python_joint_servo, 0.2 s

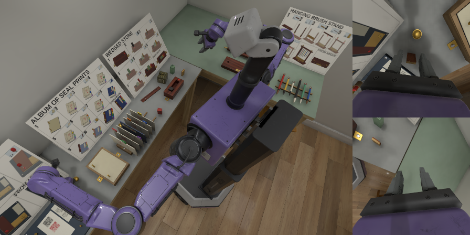R joints 153 85 39 132 47 97 -40, 459 -340 172, 46 -11 -88, 73 -52 44, 44. L joints 110 103 68 86 52 106 -89, 351 655 41, 0 0 -100, -64 -77 0, 44. Torso joints 656. Base. Camera -43 462 949, 31 -39 -87, -72 -69 5
right.servo_j([2.667, 1.490, 0.674, 2.309, 0.824, 1.694, -0.705])
right.gripper.move(0.044)
left.servo_j([1.917, 1.793, 1.188, 1.498, 0.914, 1.844, -1.553])
left.gripper.move(0.044)
torso.move(0.656)
base.move(0.000, 0.000, 0.000)

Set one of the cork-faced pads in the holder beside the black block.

left.gripper.move(0.004)
